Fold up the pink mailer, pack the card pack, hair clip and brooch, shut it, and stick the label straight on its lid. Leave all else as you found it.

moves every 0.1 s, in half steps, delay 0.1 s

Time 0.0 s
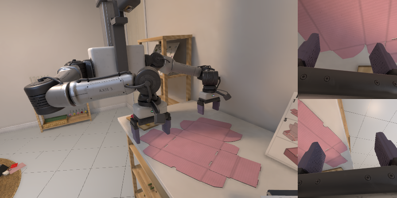C519 R500571364500600500409500457094e419534372 L576592453500600500410500457094e597554532

hold
R500498500 L500498500
R500492500e500492500 L500492500e500492500
R500484500e500484500 L500484500e500484500
R500476500e500476500 L500476500e500474500
R500470500e500470500 L500470500e500468500
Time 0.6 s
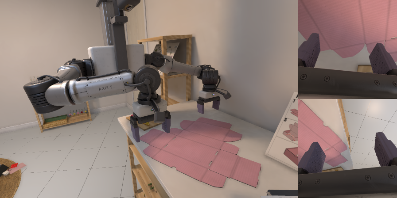C519 R500568364500600500409500457094e419531372 L576589453500600500410500457094e597551532

R500462500e500462500 L500462500e500462500
R500456500e500458500 L500456500e500460500
R500450500e502454500 L500450500e500456498
R500448500e502452500 L500450500e500454498
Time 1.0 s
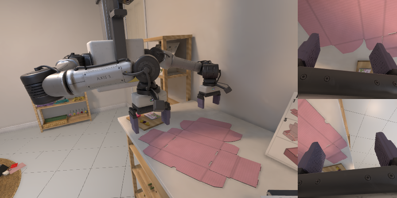C519 R500561364500600500409500457094e419524372 L576582453500600500410500457094e597545532

R502452500e500454500 L500452500e500454500
R502456500e500454500 L500454500e500456500
R500458500e500456500 L500458500e500456500
R500454500e500456500 L500454500e500456500
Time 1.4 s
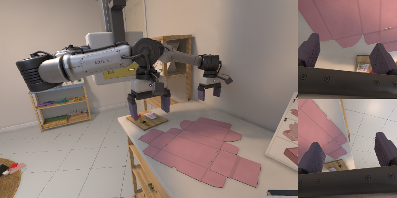C519 R500549364500600500410500457094e419512372 L576570453500600500410500457094e597533531

R500456500e500458500 L500456500e500456500
R500458500e500456500 L500458500e500456500
R500456500e500456500 L500458500e500456500
R500454500e500456500 L500454500e500456500
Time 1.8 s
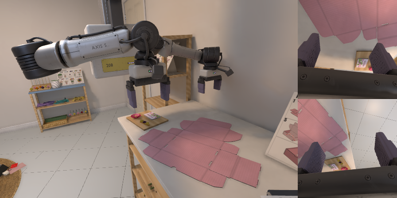C519 R500540364500600500410500457094e419502372 L576560453500600500410500457094e597523531

R500458500e500456500 L500458500e500456500
R500458500e500456500 L500458500e500456500
R500458500e500458500 L500458500e500458500
R500456500e500458500 L502456500e500458500
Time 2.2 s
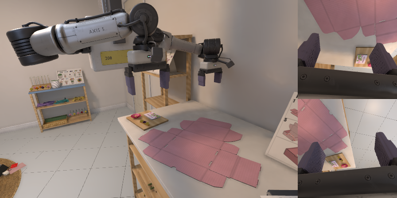C519 R500530364500600500409500457094e419493372 L576551453500600500410500457094e597514531

R500458500e500458500 L500458500e500460500
R500460500e500460500 L500460500e500460500
R500462500e500462500 L500462500e500460500
R500460500e500460500 L500460500e500460500
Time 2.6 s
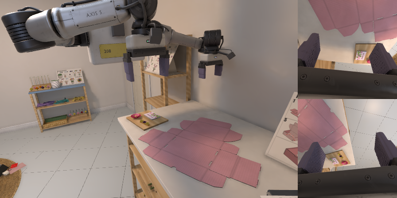C519 R500521364500600500409500457094e419484372 L576542453500600500410500457094e597505531

R500460500e500460500 L500460500e500460500
R500460500e500460500 L500460500e500460500
R500462500e500462500 L500462500e500460500
R500458500e500458500 L500460500e500460500
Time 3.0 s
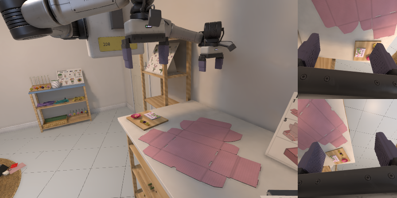C519 R500512364500600500409500457094e419475372 L576533453500600500410500457094e597496531

R500460500e500458500 L500460500e500460500
R500462500e500460500 L500462500e500460500
R500462500e500462500 L500462500e500460500
R500462500e500462500 L500460500e500460500
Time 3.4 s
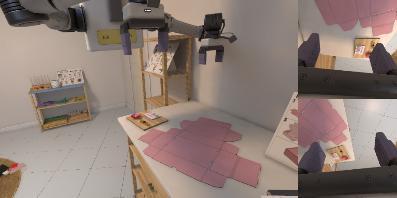C519 R500504364500600500409500457094e419466372 L576525453500600500410500457094e597487531

R500462500e500462500 L500460500e500462500
R500460500e500462500 L500460500e500462500
R500460500e500462500 L500462500e500462500
R500466500e500462500 L500466500e500462500
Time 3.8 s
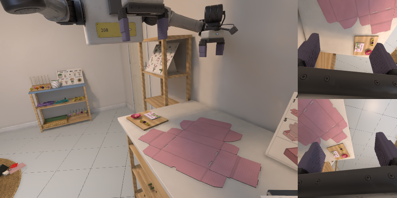C519 R500495364500600500409500457094e419458372 L576516453500600500410500457094e597479531

R500474500e500468500 L500474500e498466502
R500480500e500476500 L500482500e498474502
R500490500e500486500 L500490500e500486502
hold
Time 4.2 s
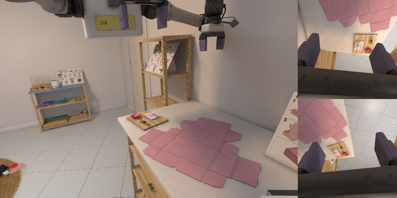C519 R500490363500600500410500457094e419453372 L576511453500600500410500457094e597474532

hold
hold
hold
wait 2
R500504500
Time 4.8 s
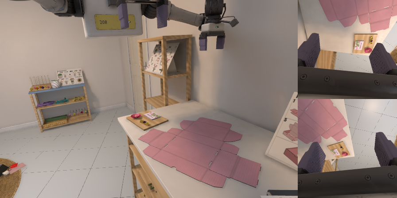C519 R500490364500600500409500457094e419453372 L576511453500600500410500457094e597474532

R498514502500498500500
R495528506500496500500e494524501
R495542508500494500500e494540503
R495554509502492502500e495546506
